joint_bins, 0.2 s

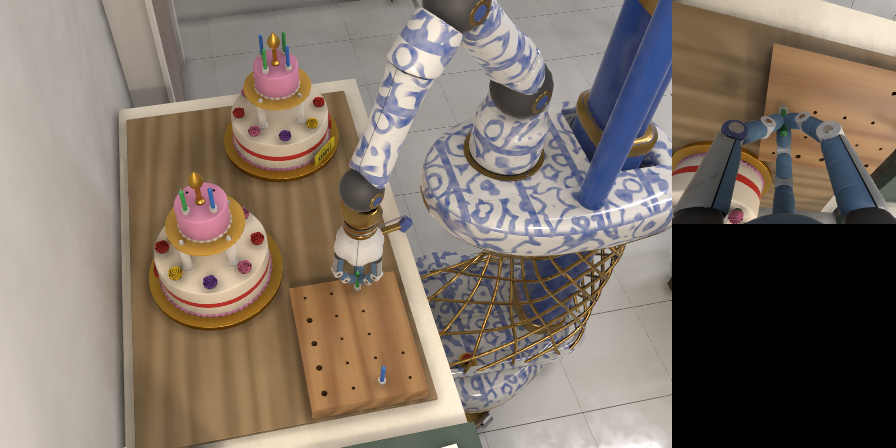R joints -25 31 4 123 -4 25 -40, 393 176 95, 0 0 -100, 32 95 0, 3, tips 0 -9 146, 8 4 146, -9 5 146. Torso joints 534. Base. Camera 580 899 1217, -12 -60 -79, -98 19 0

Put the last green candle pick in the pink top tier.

129 125 128 128 128 130 128 0 128 128 128 128 128 128 128 128 128 128 128 128 128
